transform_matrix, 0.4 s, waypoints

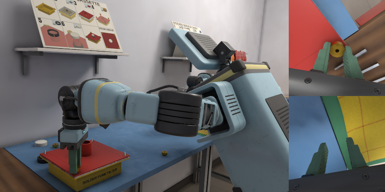R 397 -199 91, 0 -1 -100, -9 -100 1, 35. L 294 636 91, 1 0 -100, -65 76 0, 25. Base. Camera -293 997 410, 66 -74 -15, -74 -67 4
right matrix: 0.996 -0.086 -0.004 0.397 -0.086 -0.996 -0.009 -0.199 -0.004 0.009 -1.000 0.091; gripper: 0.035
left matrix: -0.763 -0.647 0.007 0.294 -0.647 0.763 -0.001 0.636 -0.005 -0.005 -1.000 0.091; gripper: 0.025
base: 0.000 0.000 0.000

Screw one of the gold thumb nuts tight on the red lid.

right matrix: 0.996 -0.086 -0.004 0.397 -0.086 -0.996 -0.008 -0.199 -0.003 0.009 -1.000 0.090
left gripper: 0.039
